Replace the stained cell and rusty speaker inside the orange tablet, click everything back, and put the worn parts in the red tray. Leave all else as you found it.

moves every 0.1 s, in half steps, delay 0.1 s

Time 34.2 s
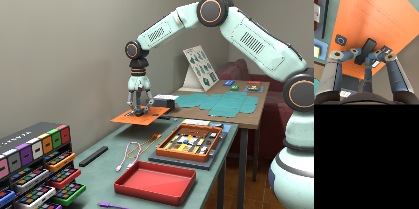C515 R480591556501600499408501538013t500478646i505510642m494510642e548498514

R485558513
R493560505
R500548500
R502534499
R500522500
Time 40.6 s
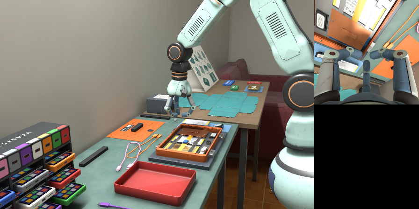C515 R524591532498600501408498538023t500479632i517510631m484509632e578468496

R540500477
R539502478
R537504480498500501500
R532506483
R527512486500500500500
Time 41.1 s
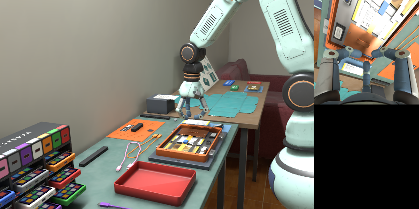C515 R535591527497600500408497538026t500479632i518511632m482510632e584465492

R519516489
R513518491
R510520493
R508522497
R504522499
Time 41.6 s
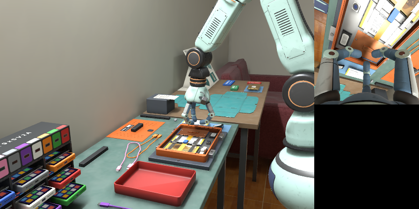C515 R538596525497600501408497538026t500479632i518511632m482510632e583465492

R502520499
R500516500
R500510500
hold
hold
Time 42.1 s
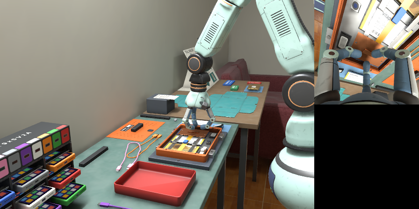C515 R539600525497600501408497538026t500479632i518511632m482510632e581466494

hold
R499512498
R499522498
R499522498
R499516498
R500510500
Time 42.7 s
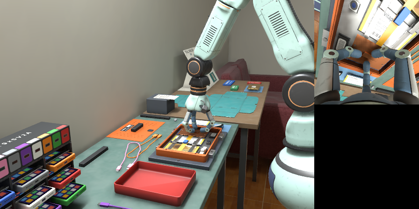C515 R538604524497600501408497538026t500479632i518511632m482510632e578468496

R500504500
Rt500500501
Rt500505501i496498500m504498500
hold
Ri496498500m504498500
Rt500503500i496498500m504497500
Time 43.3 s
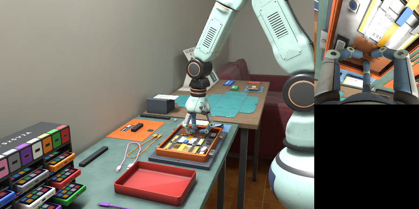C515 R539604524498600501408497538018t500483632i515509632m485509633e578468496

Rt500503500i496498500m500499500
Rt500504500i496497500
Rt500502498i496498497m505497497
Rt500509494i487492489m515492489
Rt500515488i479488480m523488480
Rt500517487i476487477m525487477
hold
R498502501
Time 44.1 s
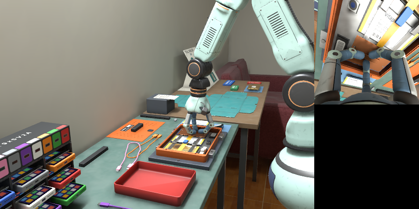C515 R539605524497600501408497538014t500486632i513507633m486507633e578468496

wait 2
R498504501
hold
R498502501
R498500501
R498496501
R498492501
R498490501
R500488500i475489475m526488476
R500486500
hold
R498496501t500513490i475491476
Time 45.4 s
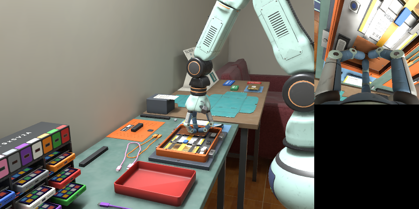C515 R538602524497600501408497538004t500498623i513500630m485500632e579467495

R500506500t500502500i477494480m525494478
R502512499t500498503i478494482m524494479
R500512500t500494506i484498489m520497485
R500508500t500485509i495506498m507504495
Rt500481510i504513503m497510501
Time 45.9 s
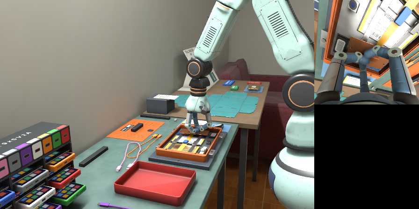C515 R538605524497600501408497538006t500495626i513495629m486498630e578468496

Rt500484507i506514504m494511503
R500498500t500486506i507513504m493511503
R502496499t500488506i504508502m497506502
R502490499t500490505i501503501m500502501
R502484499i499500500m501500500
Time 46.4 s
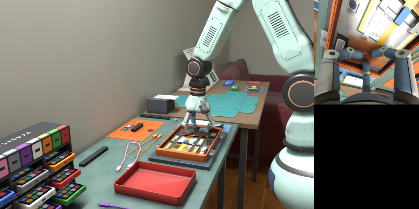C515 R538603524498600501408497538030t500477633i519512633m481511633e579467495

R500488500t500500501
Rt500504499
hold
Rt500503499
R500500500500498500500
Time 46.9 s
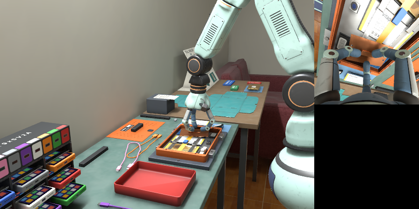C515 R538601524497600501408497538028t500478633i519511633m482511633e580467494

R502498499502494499500t500501499
R502496499502490496500
R503492498503484493500
R503492498502478492500
R503494498503480493500
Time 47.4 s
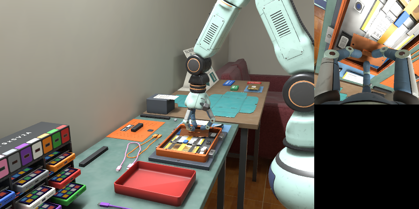C515 R539600524501600502404500529027t500479632i519511633m482511633e580466493

R502496499501486494500
R502498499
hold
hold
R502512499498500504500
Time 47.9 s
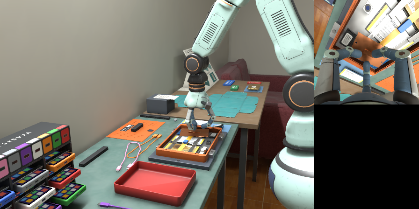C515 R540599524504600503402503520027t500479632i519511633m482511633e580466493

R502522499497498507500
R501524502496498505500
R501518502
R500510500
hold
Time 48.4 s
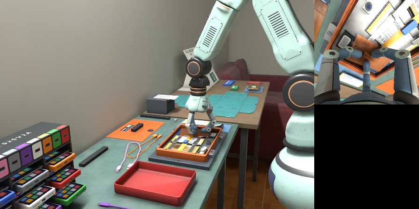C515 R540604524500600501402500519026t500479632i518511633m482511633e578468496

hold
Rt500504500i496497500m504497500
hold
R500500500t500504500i496497500m504498500
Rt500504500i496498500m505498500
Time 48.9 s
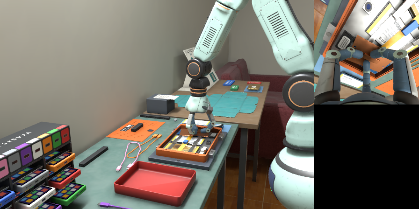C515 R540604524500600501402500519018t500483632i515508632m485508633e578468496

Ri496498500m504498500
Rt500504500i498499500m501500500
Rt500501499i497499498m503498498
Rt500502497i494497495m506496495
Rt500504496i491495493m509495493
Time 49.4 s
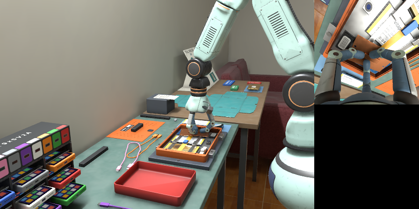C515 R540604524500600501402500519015t500485632i514508633m486508633e578468496

hold
hold
Ri491496494
R500498500
hold
hold
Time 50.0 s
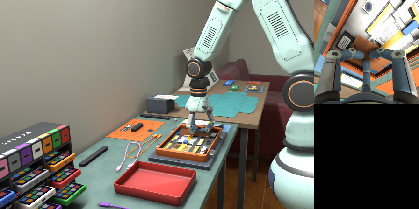C515 R540604524500600501402500519015t500485632i514507633m486507633e578468495

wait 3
R500498500
R500496500
R500496500
R500494500
R500490500
R500484500
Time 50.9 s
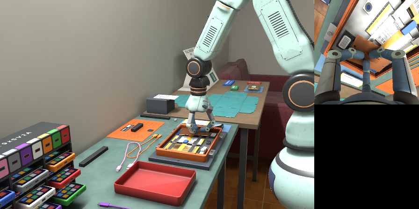C515 R540603524500600501402500519015t500485632i514507633m486507633e579467495

R500480500
R500480500
R500482500
R500488500
hold
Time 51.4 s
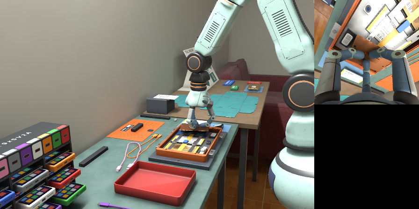C515 R540598524500600501402500519015t500485632i514507633m486507633e582465492

hold
R500500500t500504499m510497494
R500496500
R494484499
R482474498501502502500
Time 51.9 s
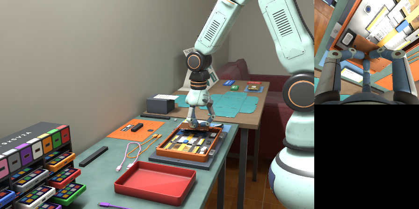C515 R540597524500600501402500519015t500485632i514507633m486507633e583465492

R452478497501504502500
R417486496500506500500
R399496494500506500500
R391500492500506500500
R391500492499508503500t500503497i490497493
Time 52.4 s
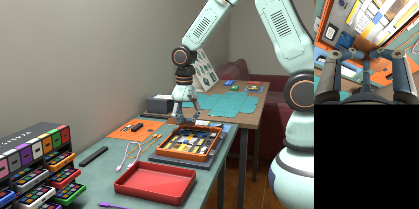C515 R518593522501600501403500524015t500485632i514507633m486508633e574470494

R389498494499508503500
R391498492501508502500
R391500492501508502500
R389500494501508502500
R389500494501506502500
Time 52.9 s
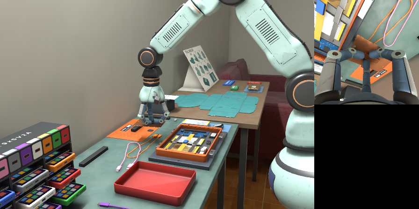C515 R491593521500600502405500531015t500485631i514507633m486507633e556482496

R392500494499506503500
R395502495501508504500
R412518495502506503500
R436538495501504502500
R464554498
